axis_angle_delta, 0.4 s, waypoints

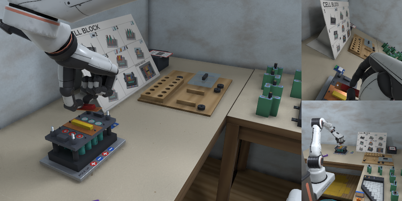R 670 65 142, 12 0 -99, 2 -100 1, 0, tips 25 52 155, 26 79 157, 9 64 89, -14 61 80, -31 59 72. Base. Camera 173 497 469, 51 -74 -44, -83 -56 0

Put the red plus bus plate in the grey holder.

position: 0.6 4.5 -3.6; rotation: 0.71 0.01 0.70 0.6; thumb: 0.1 0.6 -0.2; index: 0.1 -0.5 -0.3; middle: 0.0 -0.1 0.1; ring: 0.0 0.0 0.0; little: 0.1 0.0 0.0
base: -0.1 0.0 0.0
